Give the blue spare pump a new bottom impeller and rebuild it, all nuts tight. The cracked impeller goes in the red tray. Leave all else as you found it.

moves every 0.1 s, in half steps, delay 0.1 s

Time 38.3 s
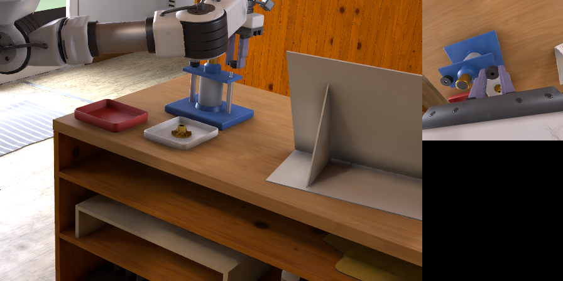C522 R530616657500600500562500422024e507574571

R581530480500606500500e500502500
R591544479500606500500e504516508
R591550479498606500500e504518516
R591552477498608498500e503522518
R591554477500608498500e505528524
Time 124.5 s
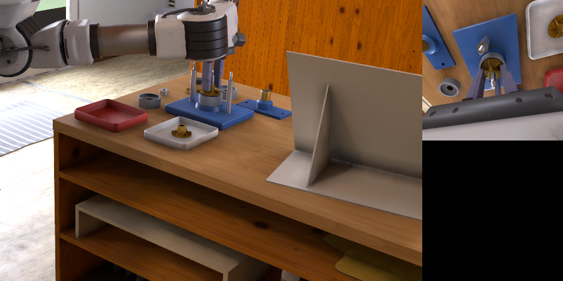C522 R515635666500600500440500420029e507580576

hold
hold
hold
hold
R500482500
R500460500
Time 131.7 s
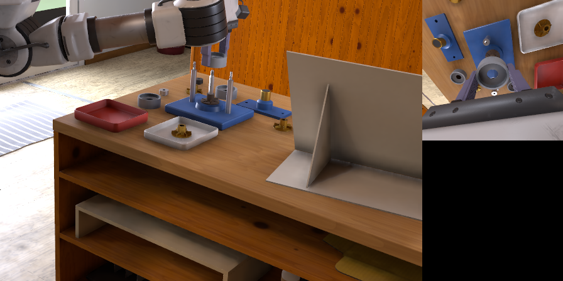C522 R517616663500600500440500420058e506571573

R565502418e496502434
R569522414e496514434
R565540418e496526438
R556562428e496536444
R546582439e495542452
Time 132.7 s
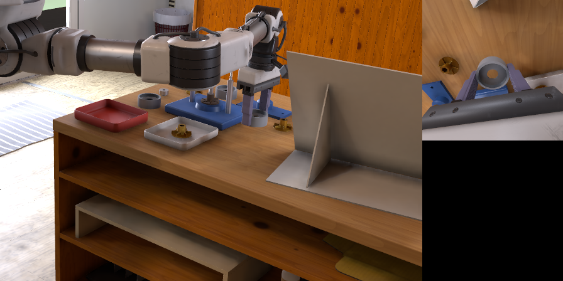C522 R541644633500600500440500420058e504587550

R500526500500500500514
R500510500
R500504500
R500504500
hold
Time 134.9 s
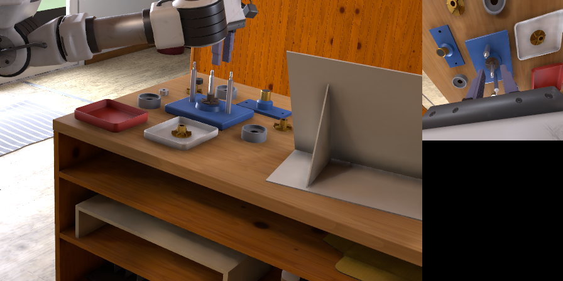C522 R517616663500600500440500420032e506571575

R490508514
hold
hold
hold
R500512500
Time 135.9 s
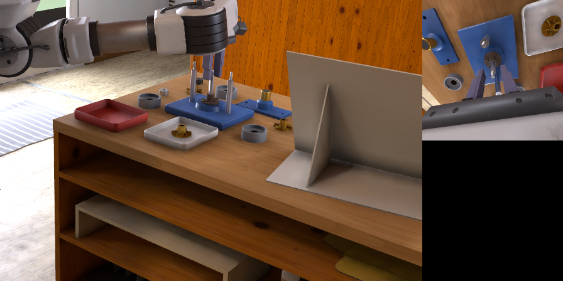C522 R515632666500600500440500420032e507578576

R500556500
R498536500500500500468
R498518500
R500506500
hold
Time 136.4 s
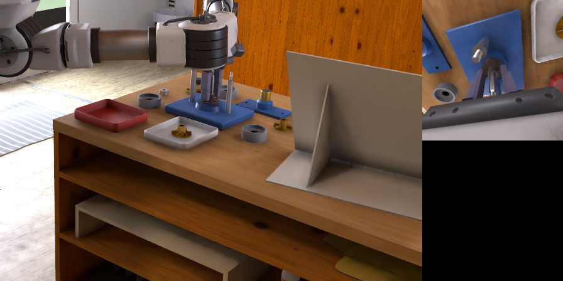C522 R515641666500600500440500420029e508584576

hold
R500500500
hold
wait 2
R500486500
R500468500e498478498
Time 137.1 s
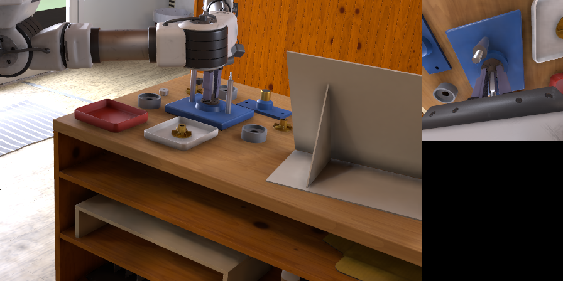C522 R515640666500600500440500420018e508583576

R500438500e496462500
R500414500e494454500
R500400500e492450502
R498402498e492454506
R478426491e492464496
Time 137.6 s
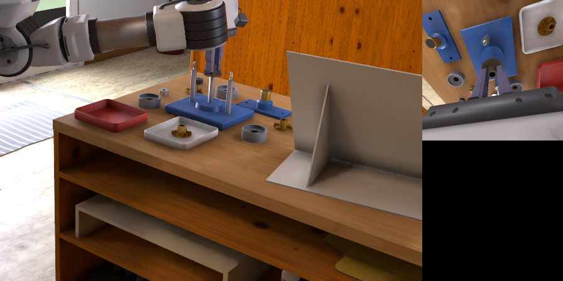C522 R515618666500600500440500420018e506572577

R453458481e495476482
R427488470e497490468
R407510461500500500500e499500462
R399526457e499504464
R397534459e499506470
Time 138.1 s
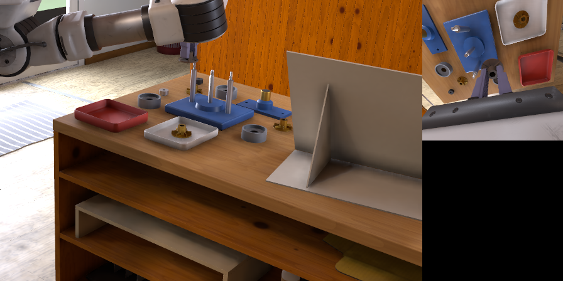C522 R494615658501600500440501420018e505569568

R399540459e501512474
R399544459e500512484
R401546459e500510494
R405550461e502512500
R413552465e504512504
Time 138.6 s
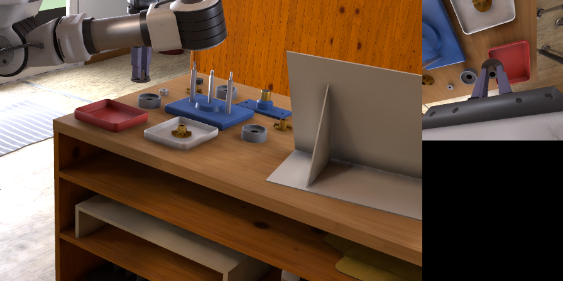C522 R467627647501600500440501420018e505571564

R425552470
R449542478
R472530489
R488514496500502500500
hold
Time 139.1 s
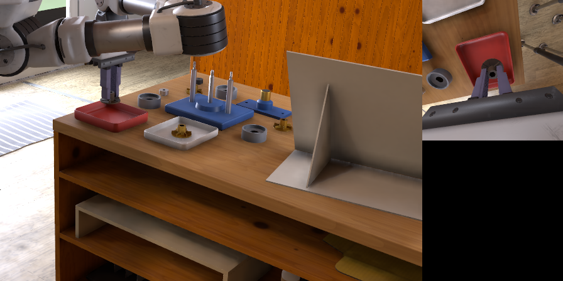C522 R455637642500600500440500420018e506574567

hold
hold
R500512500
R500528500
R500544502
R500552502
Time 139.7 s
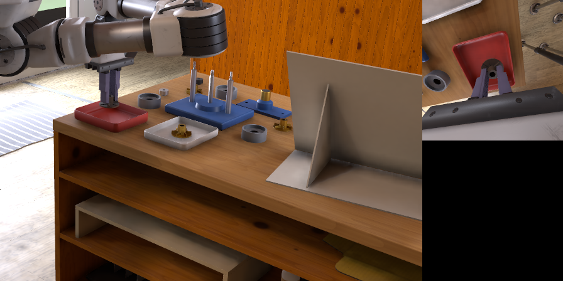C522 R455641642500600500440500420018e507577568

R500540500e502512504
R500522498500500500514e500504502
R500508500
R500504500
R500504500
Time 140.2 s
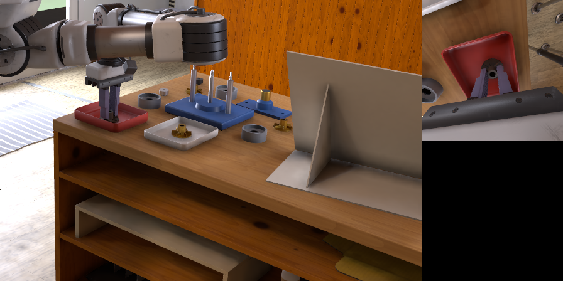C522 R455649642500600500440500420032e507580569

hold
hold
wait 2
R500484500
R502466498
R520454493
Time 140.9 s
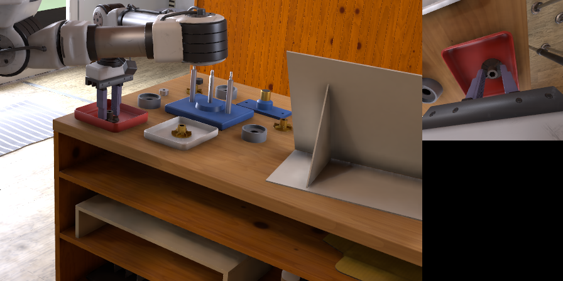C522 R455647642500600500440500420032e507578568

R544450485
R575460476
R601474467500498500500e481500409
R615486461500496502500e475502409
R617492460500496500500
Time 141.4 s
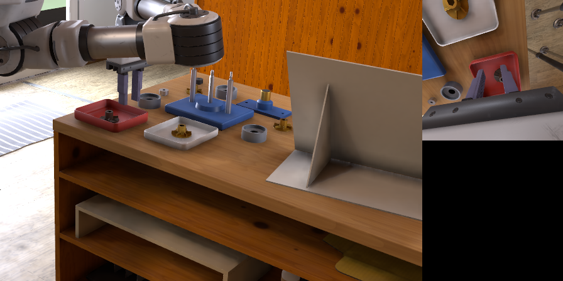C522 R474636636500600500440500420032e502576547

R611498461
R601504467500496498500
R573510476
R544512485e494506488
R520508495e498498498
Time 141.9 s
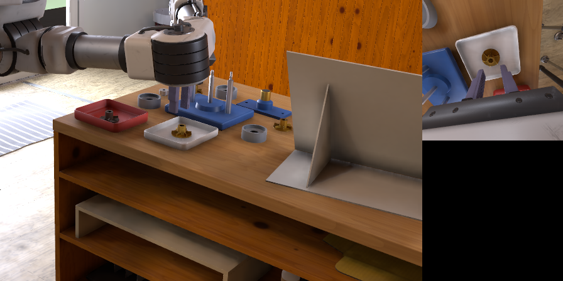C522 R499637627500600500443500418032e498580536

R506502498500500500500e498496498
hold
hold
R496504502500528500500
R494512504498554500500
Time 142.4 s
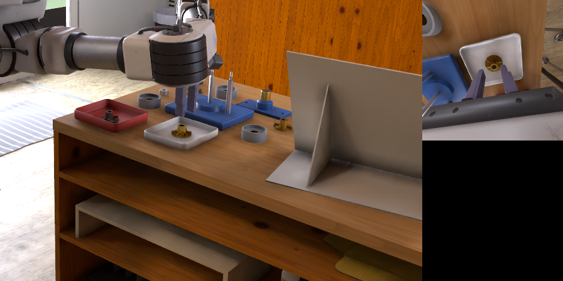C522 R501638626500600500441500419032e498580536

R494522504498564500500
R494532502500560498500e502504504
R494538500500538500500e502510502
R498536500e502512500
R500526500
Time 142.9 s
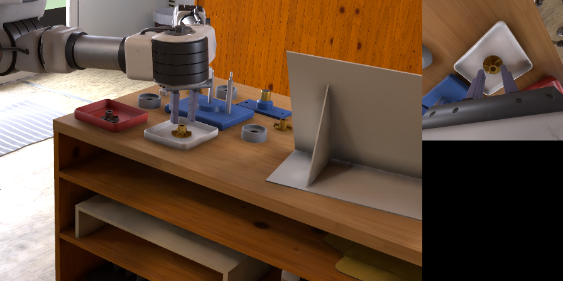C522 R499645627500600500411500455032e499582537

R500514500500500500468
R500506500
R500504500
hold
hold
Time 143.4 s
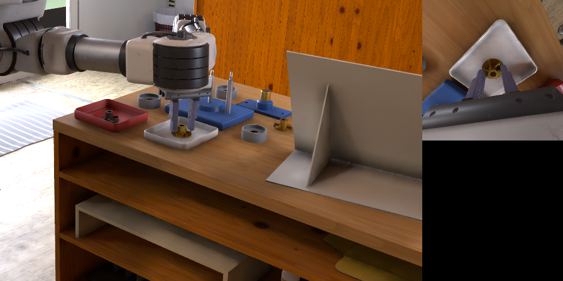C522 R500648627500600500411500455025e499583537

hold
hold
hold
R500486500
R500468502
R502442506
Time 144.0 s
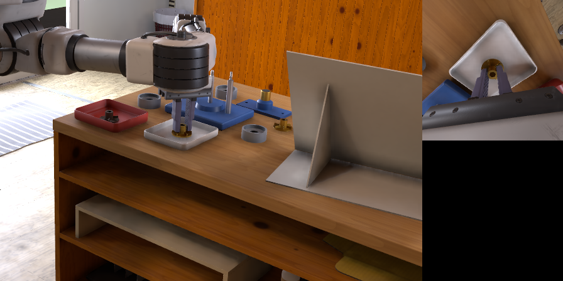C522 R499646627500600500411500455018e499581537

R506420514500498500500
R515412534500494500500e509456538
R524416559500488500500e516454561
R530426577500478500500e520462577
R533438587500472500500
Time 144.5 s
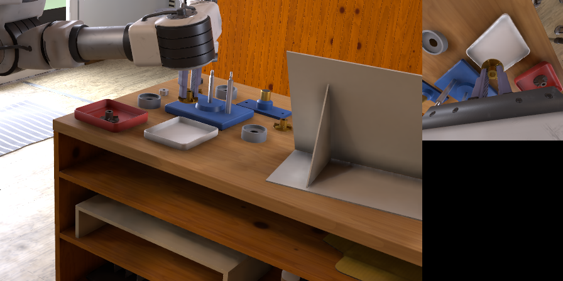C522 R503625637499600500414499449018e502571549

R537448593500470498500
R537458595502470498500
R535470589502468498500e509494590
R532482577502470498500e504494580
R520498551502476500500e500498550
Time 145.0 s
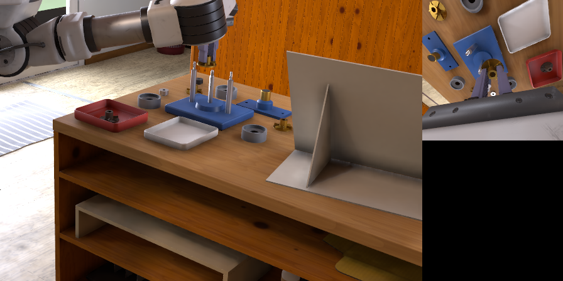C522 R513613661500600500433499426018e505568574

R509510524500484500500e501506524
R504510508500492498500
hold
hold
hold
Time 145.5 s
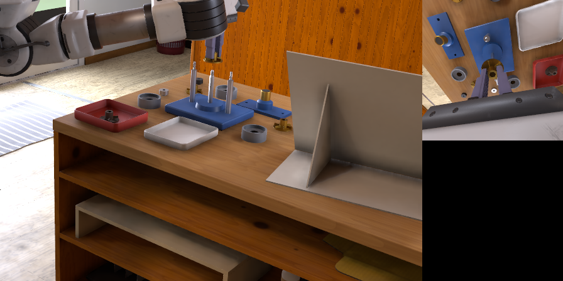C522 R515614666500600500440500420018e505569577

hold
R502512498500496500500
R502524498500494500500
R500534500500496502500
R500536500
R500534500
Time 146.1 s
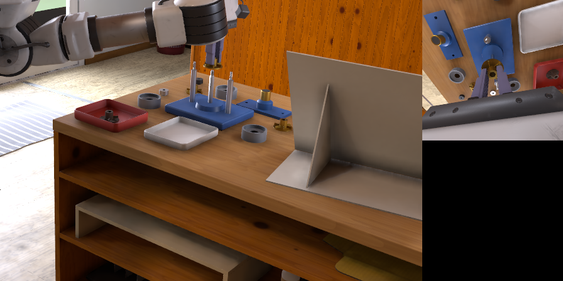C522 R515620666499600500443499418018e506573577

R500528498
R500516500
R500506500
hold
hold
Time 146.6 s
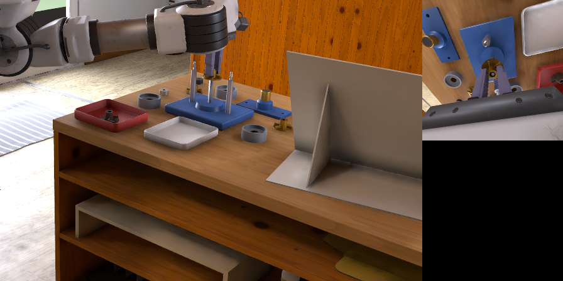C522 R515625666499600500443499418018e507576576

R500510500e500500498
R500522500e500504496
R500538500e502516498
R500550500e504526498
R500552500e502522496
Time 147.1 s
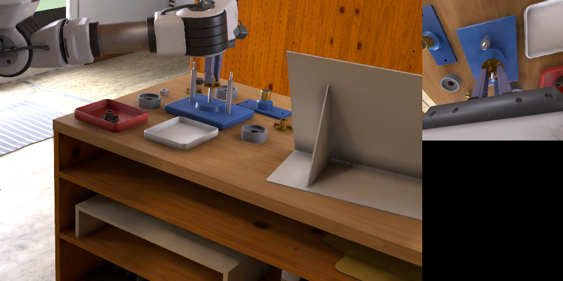C522 R515632666500600500443499418018e507577576

R500548500
R500532500
R500516500502500500514
R500508500
R500504500
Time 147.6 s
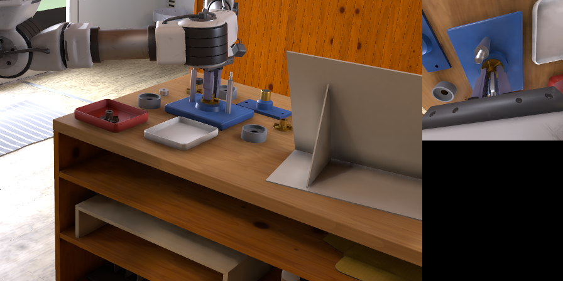C522 R515641666500600501443500418018e507583575

hold
hold
hold
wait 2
R500486500
R500468500
